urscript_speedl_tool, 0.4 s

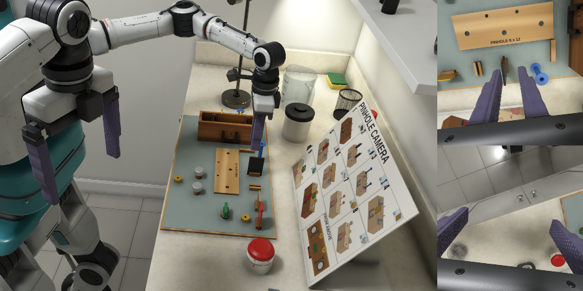R -187 458 510, 0 100 0, 50 0 86, 128. L 153 671 909, 0 100 0, 2 0 100, 26. Base. Camera 789, 5 60 80, 100 -8 0

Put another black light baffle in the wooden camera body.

speedl(in_tool([0.000, 0.000, 0.000, 0.00, 0.00, 0.00]), a=5) # right
rq_move(0) # right
speedl(in_tool([-0.022, -0.031, 0.076, -0.01, 0.00, 0.05]), a=5) # left
rq_move(204) # left
set_base([0.000, 0.000, 0.000])
